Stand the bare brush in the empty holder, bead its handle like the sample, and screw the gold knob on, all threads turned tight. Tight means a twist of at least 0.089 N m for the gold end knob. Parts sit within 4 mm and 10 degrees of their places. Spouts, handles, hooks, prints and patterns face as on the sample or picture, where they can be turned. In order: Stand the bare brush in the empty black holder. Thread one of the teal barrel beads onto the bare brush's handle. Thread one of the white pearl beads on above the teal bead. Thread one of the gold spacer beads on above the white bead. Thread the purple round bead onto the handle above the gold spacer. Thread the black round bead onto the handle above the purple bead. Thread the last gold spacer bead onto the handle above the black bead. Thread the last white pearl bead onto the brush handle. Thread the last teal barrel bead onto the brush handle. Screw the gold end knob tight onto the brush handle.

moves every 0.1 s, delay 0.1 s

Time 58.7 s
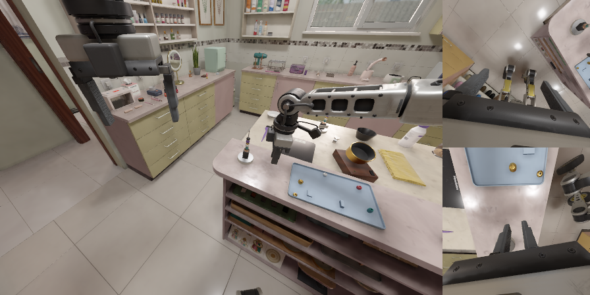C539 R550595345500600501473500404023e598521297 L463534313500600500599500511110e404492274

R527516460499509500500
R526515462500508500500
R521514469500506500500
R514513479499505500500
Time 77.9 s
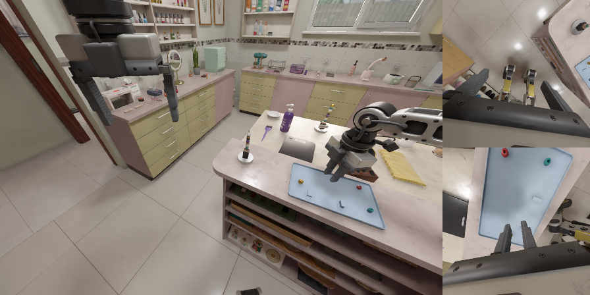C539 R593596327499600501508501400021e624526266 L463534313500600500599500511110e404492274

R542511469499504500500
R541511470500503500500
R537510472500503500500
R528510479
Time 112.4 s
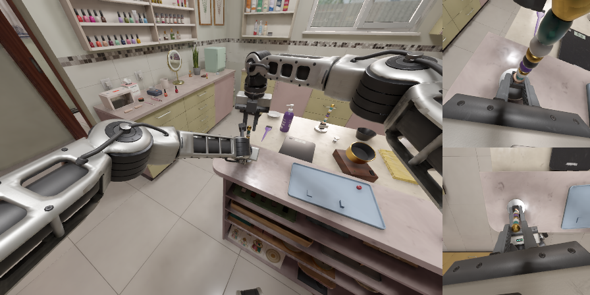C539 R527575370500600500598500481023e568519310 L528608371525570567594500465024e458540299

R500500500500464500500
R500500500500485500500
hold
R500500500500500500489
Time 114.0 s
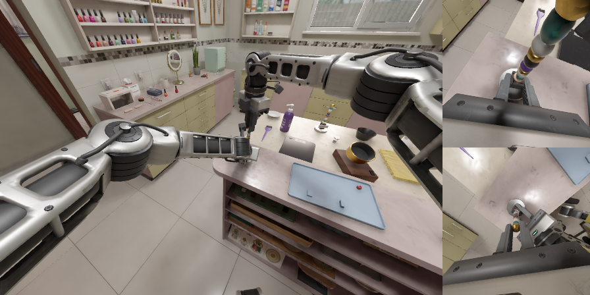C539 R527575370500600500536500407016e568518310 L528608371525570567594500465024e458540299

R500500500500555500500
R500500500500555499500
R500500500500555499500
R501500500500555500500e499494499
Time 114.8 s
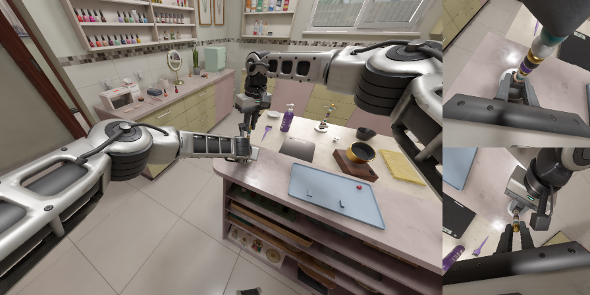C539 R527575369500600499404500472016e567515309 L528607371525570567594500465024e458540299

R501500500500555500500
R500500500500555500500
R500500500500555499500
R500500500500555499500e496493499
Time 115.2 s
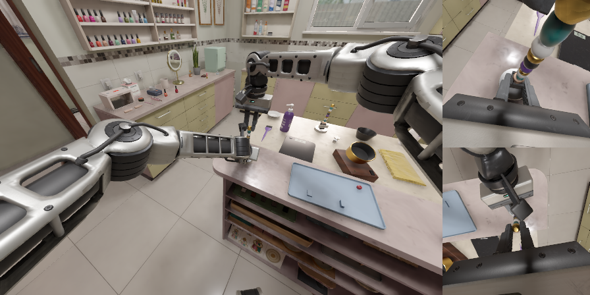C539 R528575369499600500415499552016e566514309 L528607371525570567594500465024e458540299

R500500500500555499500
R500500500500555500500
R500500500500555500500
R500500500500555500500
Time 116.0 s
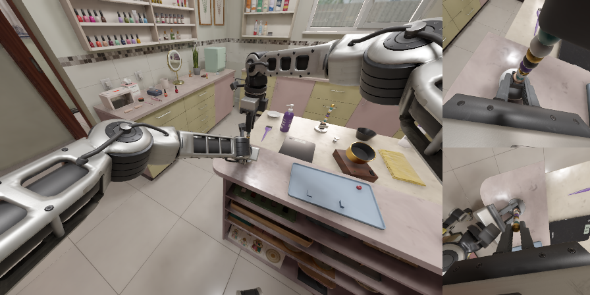C539 R527575369500600500559500580016e564510308 L528608371525570567594500465024e458540299

hold
hold
R500500500501500500510
R500500500500500500507
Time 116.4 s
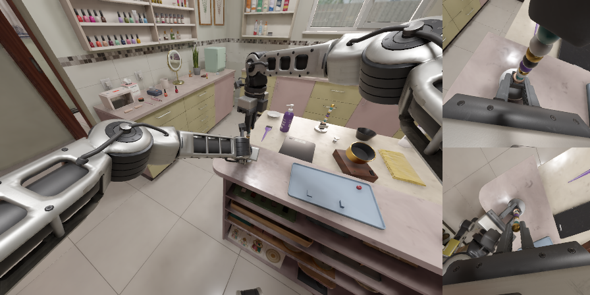C539 R527575370500600500569501572016e564510308 L528608371525570567594500465024e458540299

hold
hold
R500500500500492500500
R500500500501470500500
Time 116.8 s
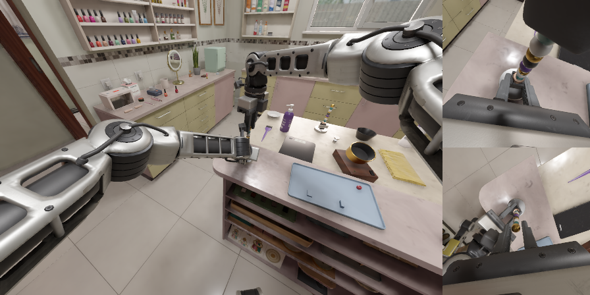C539 R527575370500600500569501572023e564510308 L528608371525570567594500465024e458540299

R500500500501452500500e502500500
R500500500500446500500
R500499500500446500500
R501500500500445500500
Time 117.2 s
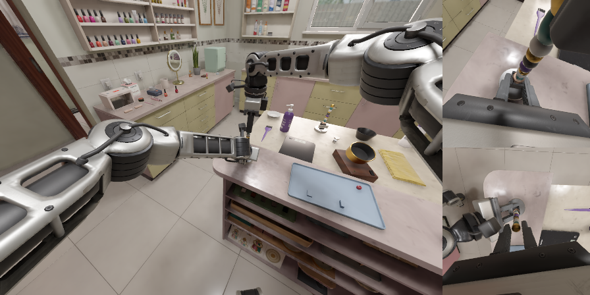C539 R527575370500600500515500599023e564510308 L528608371525570567594500465024e458540299

R500500500500445500500
R500500500500445500500
R500500500500445500500
R500500500500445500500
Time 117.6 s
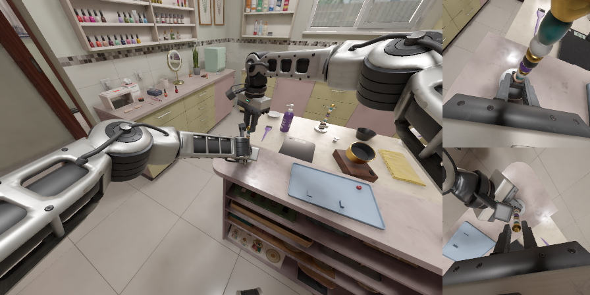C539 R527575370500600500437500578023e566513309 L528608371525570567594500465024e458540299

R500500500500445500500
R500500500500445500500
R500500500500445500500
R500500500500446500500
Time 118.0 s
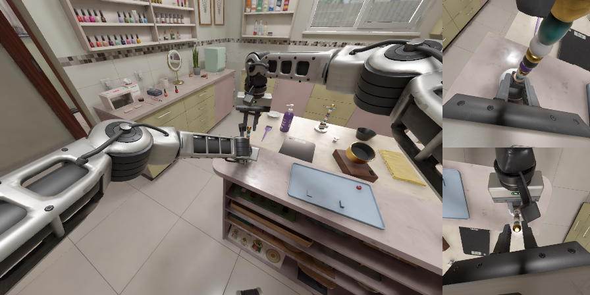C539 R527575370500600500400500506023e566515309 L528608371525570567594500465024e458540299

R500500500500446501500e502500499
R500501500500445501500
R500500500500445500500
R500500500500445500500
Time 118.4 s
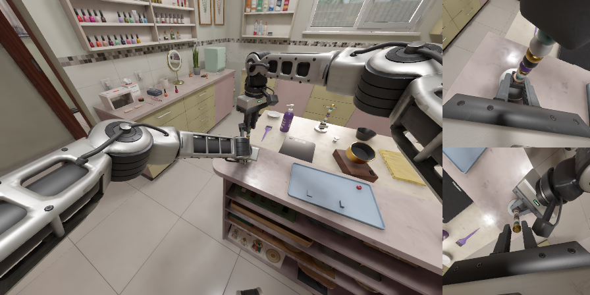C539 R527575370500600500428500430023e567516309 L528608371525570567594500465024e458540299

R500500500500445500500
R500500500500445500500
R500500500500445500500
R500500500500445500500
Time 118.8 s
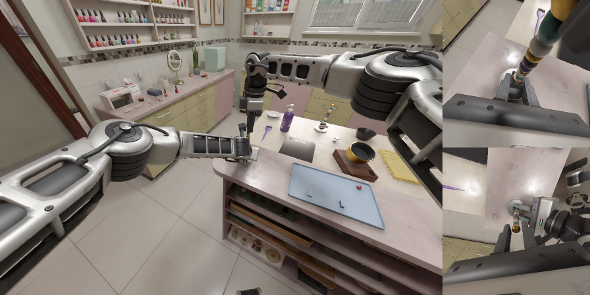C539 R527575369500600500503500400023e567518310 L528608371525570567594500465024e458540299

R500500500500445500500
R500500500500445500500
R500500500500446500500
R500500500500446500500e500499500
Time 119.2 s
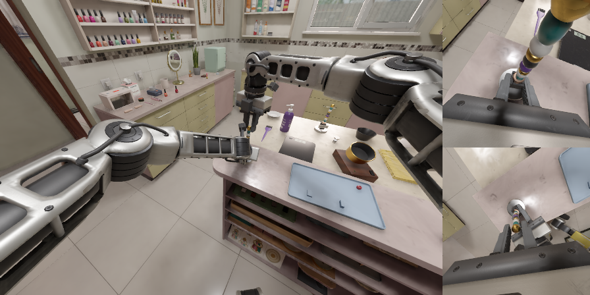C539 R527575370500600500576500435023e568519310 L528608371525570567594500465024e458540299

R500500500500445500500
R500500500500445500500
R500501500499454500500
R500500500500475500500
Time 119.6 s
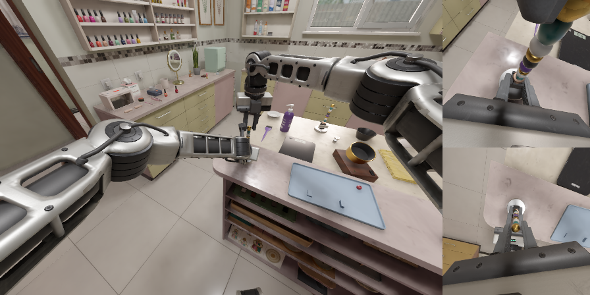C539 R527575369500600500599500512023e568520310 L528608371525570567594500465024e458540299

R499500500500492500500
hold
R500500500500500500490
hold
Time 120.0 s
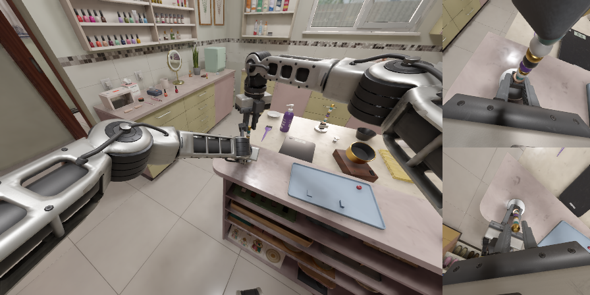C539 R527575370500600500594500534023e568520310 L528608371525570567594500465024e458540299

hold
hold
R500499500500509500500
R500499500500530500500
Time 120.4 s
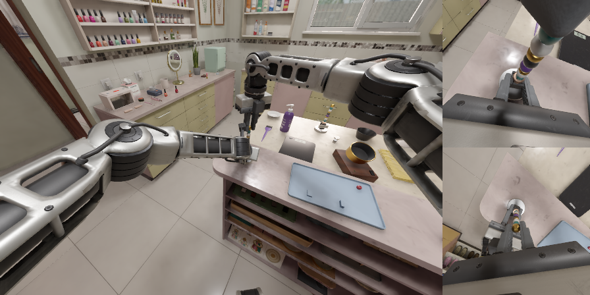C539 R527575369500600500595500533016e568520310 L528608371525570567594500465024e458540299

R500500500500548500500
R500500500500554500500
R500500500500555500500
R500500500500555500500
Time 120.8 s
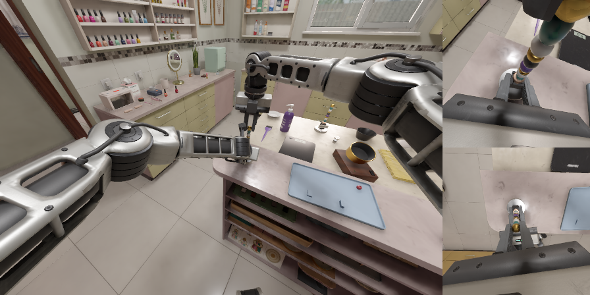C539 R527575369500600500593500464016e568520310 L528608371525570567594500465024e458540299

R500500500500555500500e499494499
R500500500500555500500
R500500500500554499500
R500500500500554499500
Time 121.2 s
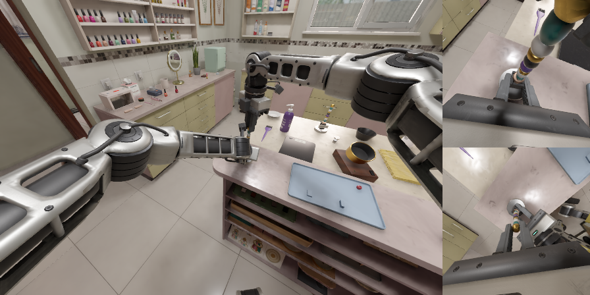C539 R527575369500600500536500407016e568518310 L528608371525570567594500465024e458540299

R501500500500555500500
R501500500500555500500
R500500500500555500500
R500500500500555500500
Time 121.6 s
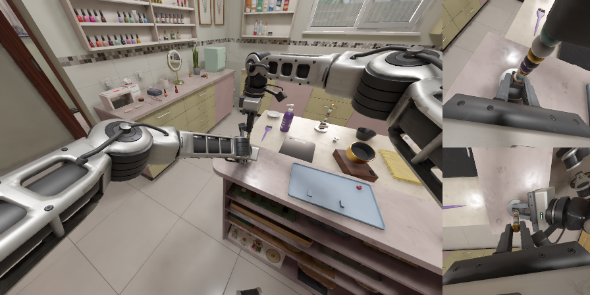C539 R527575369500600500456500410016e567517310 L528608371525570567594500465024e458540299

R500500500500555500500
R500499500500555499500e498493498
R500499500500555499500
R500500501501555500500
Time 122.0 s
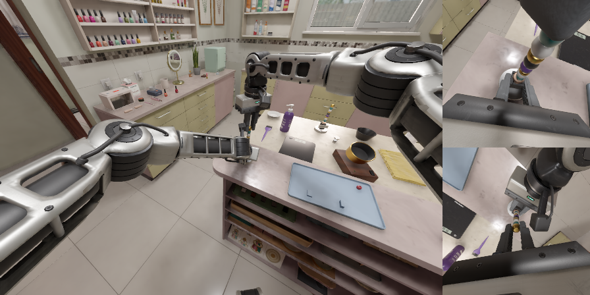C539 R527575369500600499404500472016e567516309 L528608371525570567594500465024e458540299

R500500501500555500500
R501500500500555500500
R500500500500555499500
R500499500500555499500
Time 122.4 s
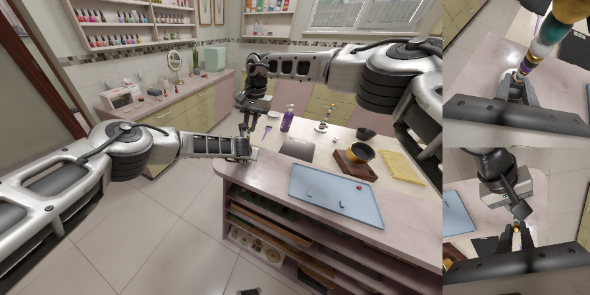C539 R527576370499600500415499552016e567514309 L528608371525570567594500465024e458540299

R500499499500555500500e496493500
R500500499500555500500
R500500500500555500500
R500500500500555500500
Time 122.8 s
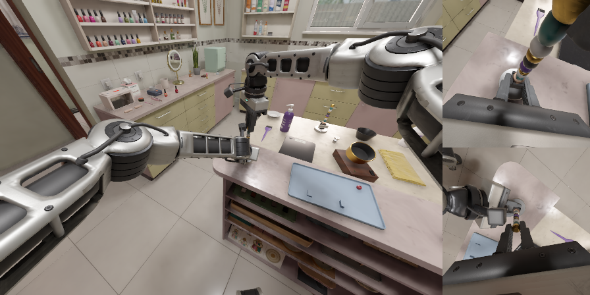C539 R527575369500600500481500598016e565512309 L528608371525570567594500465024e458540299

R500500500500555500500
R500500500500555500500
R500500500500547500500
R500500500500526500500
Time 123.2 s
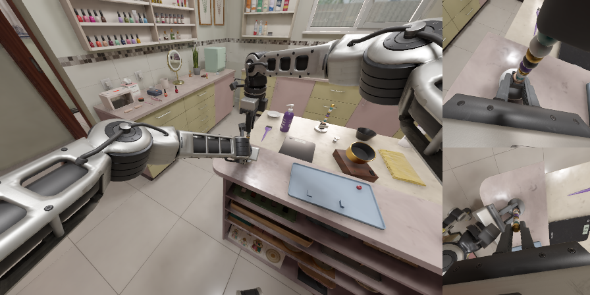C539 R527575369500600500558500581017e564510308 L528608371525570567594500465024e458540299

hold
hold
R500500500500500500510
R500500500500500500507
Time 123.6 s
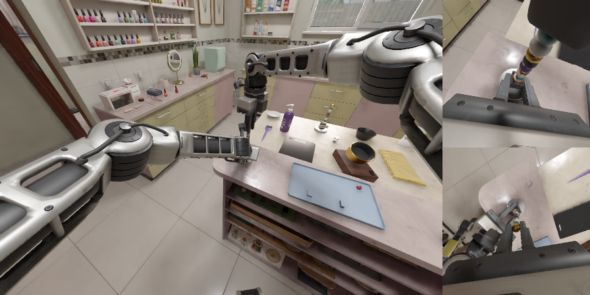C539 R527575369500600500569500573018e564510308 L528608371525570567594500465024e458540299

R500500500500499500500
R500500500500482500500
R500500500500459500500
R501500500500447500500e502502501
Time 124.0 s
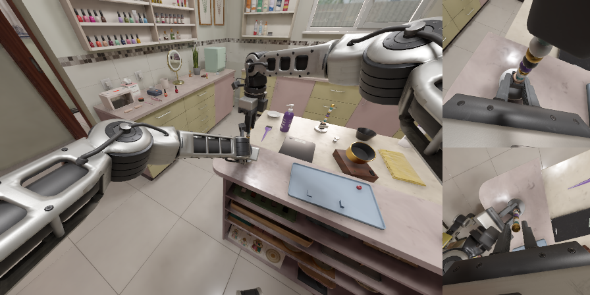C539 R527575369500600500553500585023e564510308 L528608371525570567594500465024e458540299

R500500500500445500500
R500499500500445500500
R500500500500445500500
R500500500500445500500
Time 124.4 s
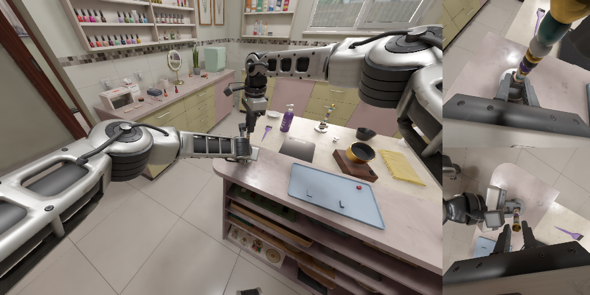C539 R527575369500600500473500596023e565511309 L528608371525570567594500465024e458540299

R500500500500445500500
R500500500500445500500
R500500500500445500500
R500500500500445500500
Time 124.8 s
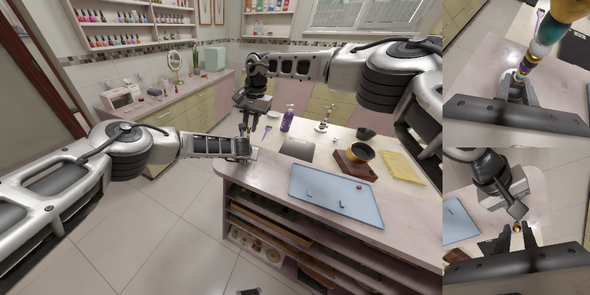C539 R527575369500600500411500545023e566514309 L528608371525570567594500465024e458540299

R500500500500446500500
R500500500500464500500
R500501500500486500500
hold
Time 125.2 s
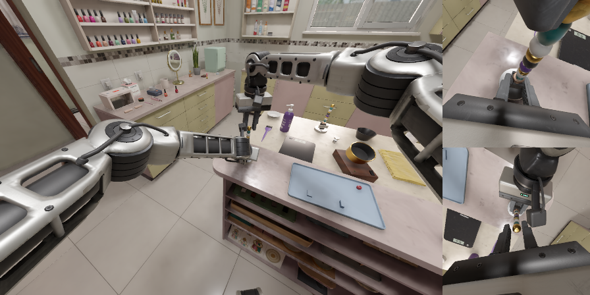C539 R527575369500600500401500483023e567516309 L528608371525570567594500465024e458540299

R500500500500500500489
hold
R500500500500502500500
R500500500500519500500e498495499
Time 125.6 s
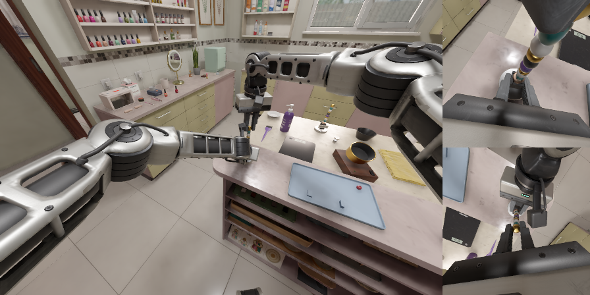C539 R527575369500600500401500483016e567516309 L528608371525570567594500465024e458540299

R500500500500540500500
R500500500500552500500
R500500501500555500500
R500500500500555500500
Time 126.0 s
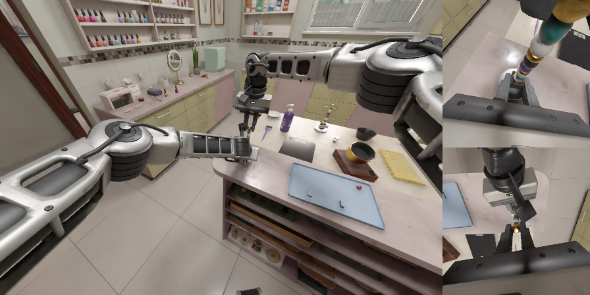C539 R527575369500600500409500542016e566514309 L528608371525570567594500465024e458540299

R500500500500556500500
R501500500500556500500
R501500500499555500500
R500500500499555500500
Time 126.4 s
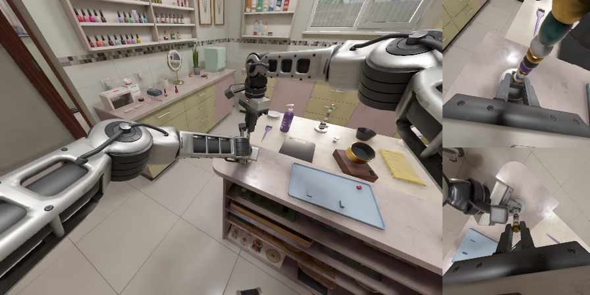C539 R527575370500600500470500595017e566513309 L528608371525570567594500465024e458540299

R500500500500556500500e495492499
R500500500500556499500
R500499500500554500500
R500499500500537500500
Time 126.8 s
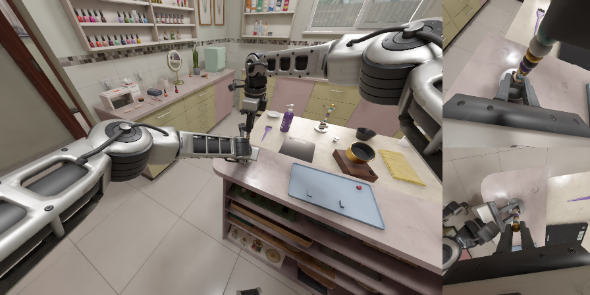C539 R527576370500600500550500587016e564510308 L528608371525570567594500465024e458540299

R500500500500515500500
R500500500
hold
R500500500500500500510
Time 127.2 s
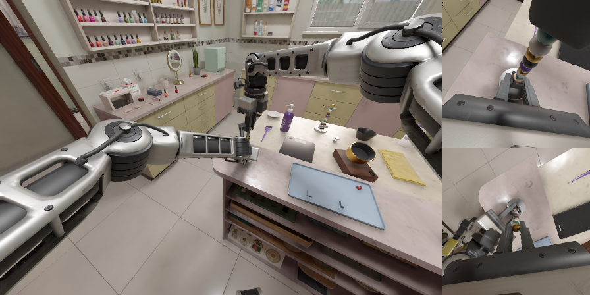C539 R527575369500600500568500573016e563509308 L528608371525570567594500465024e458540299

R500500500500500500507
R500500500500499500500
R500500500500482500500
R500500500500460500500
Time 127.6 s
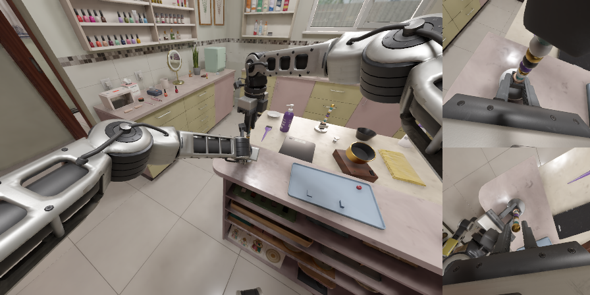C539 R527575370500600500565500576023e563509308 L528608371525570567594500465024e458540299

R500500500500448500500
R500500500500445500500
R500500500500445500500
R500500500500445500500
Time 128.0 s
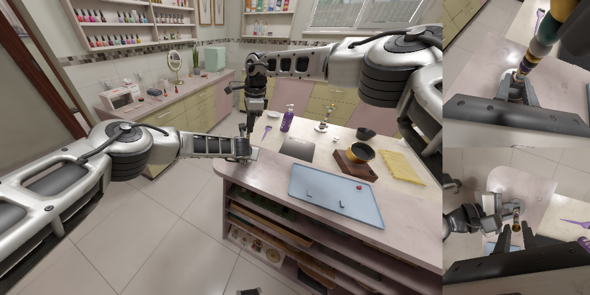C539 R527575370500600500493500600023e565511308 L528608371525570567594500465024e458540299

R500500500500446500500
R500500500500446500500
R500500500500445500500
R500500500500445500500
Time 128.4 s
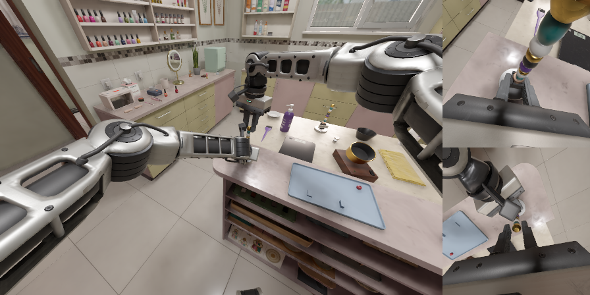C539 R527575369500600500422500563023e566514309 L528608371525570567594500465024e458540299

R500500500500445500500
R500500500500447500500e501501500
R500500500500464500500
R500500500500485500500
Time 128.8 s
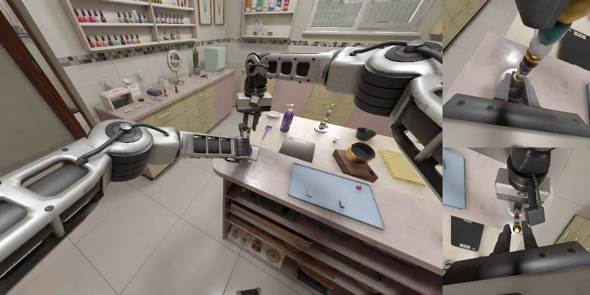C539 R527575370500600500401500490023e567515309 L528608371525570567594500465024e458540299

hold
R500500500500500500489
hold
hold
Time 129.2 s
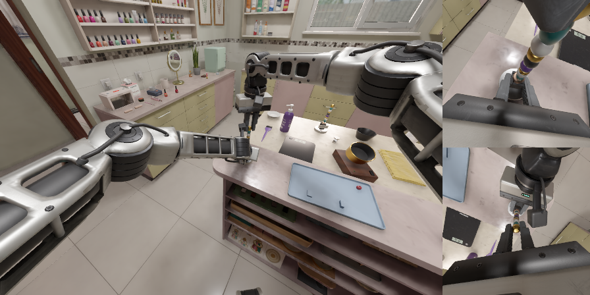C539 R527576370500600500401500483016e567515309 L528608371525570567594500465024e458540299

hold
R500500500500502500500
R500500500500519500500
R500500500500541500500
R500500500500553500500
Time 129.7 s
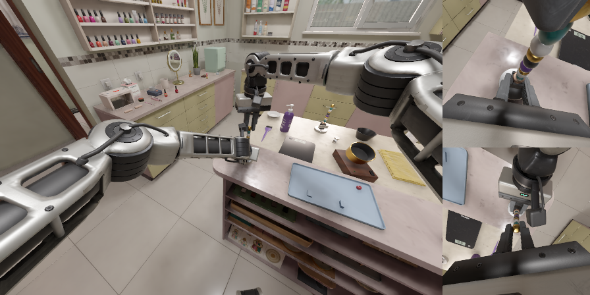C539 R527576369500600500400500494016e566515309 L528608371525570567594500465024e458540299

R500500500500555500500
R500500500500555500500
R501500500500555500500e498493498
R500500500500556500500
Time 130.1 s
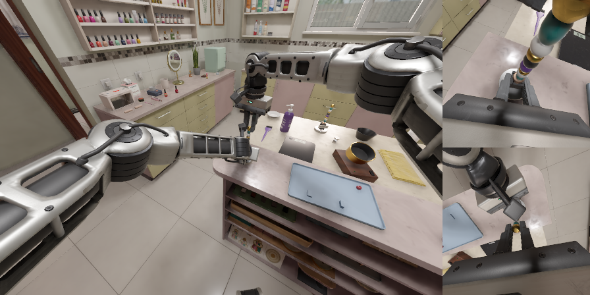C539 R527576370500600500427500568016e566514309 L528608371525570567594500465024e458540299

R500500500500556500500
R500500500500556500500
R501500500500555500500
R500500500500555500500
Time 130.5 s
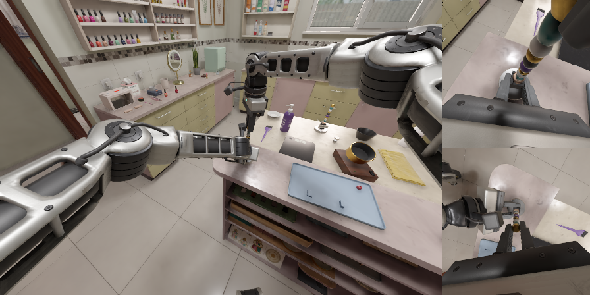C539 R527575370500600500501500600017e565511308 L528608371525570567594500465024e458540299

R500500500500554500500
R500500500500537500500
R500500500500515500500
hold
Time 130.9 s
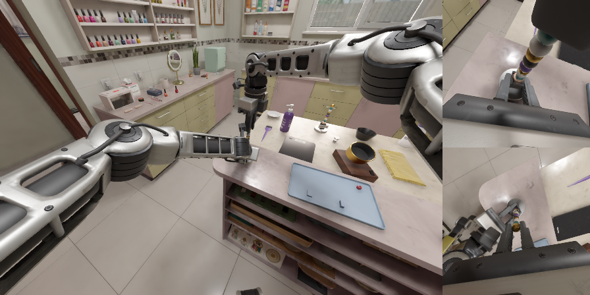C539 R527575369500600500566500575016e564510308 L528608371525570567594500465024e458540299

hold
R500500500500501500511
hold
hold
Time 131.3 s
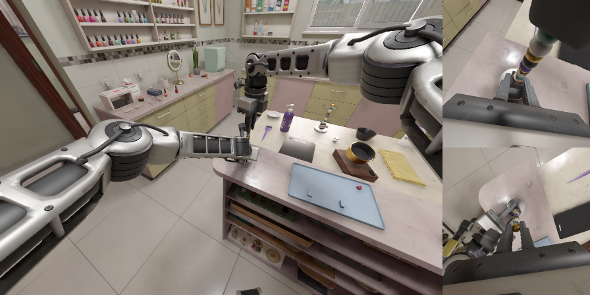C539 R527575369500600500569500573022e564510308 L528608371525570567594500465024e458540299

hold
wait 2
R500500500500500500520 L500500500500500500520
hold
hold
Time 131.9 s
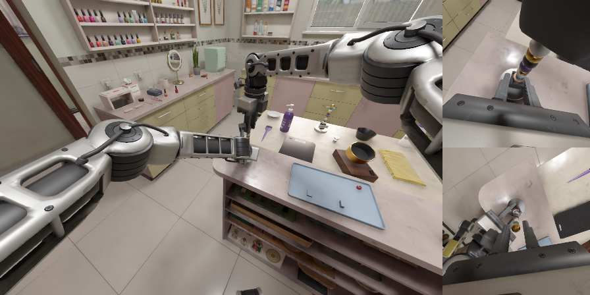C539 R527575369500600500569500572027e564510308 L528608371525570567594500465042e458540299

hold
R500497500 L499499497499500501500
R500488500 L497495491497500501500
R503478498 L492490485495500502500
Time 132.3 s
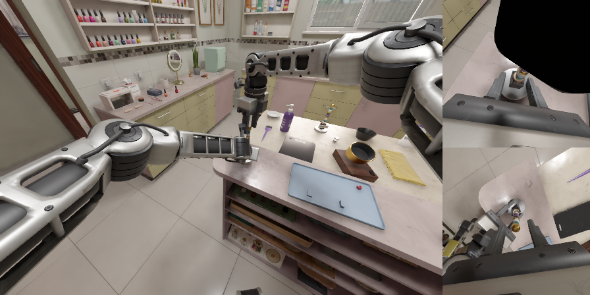C539 R527575369500600500569500572047e564509308 L528608371524571566594500465044e458540299

R509468492 L485483478492500503500
R517467485 L477477476490500504500
R525474478 L470473480489500504500
R528484477e533481481 L466473485489500504500
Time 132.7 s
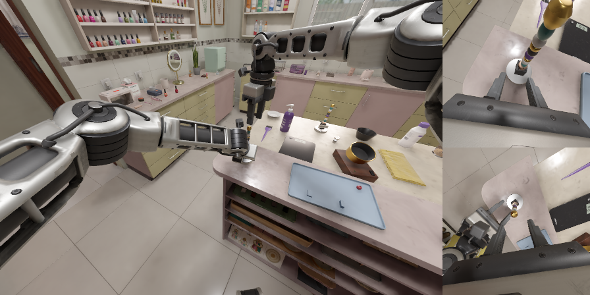C539 R531563366500600501569500572047e569502304 L521600362521578558594500465044e449530300

R523491482 L466474488489500503500
R514495488 L470478490491500503500
R506498495 L478484494493500503500
R502500499 L487490496
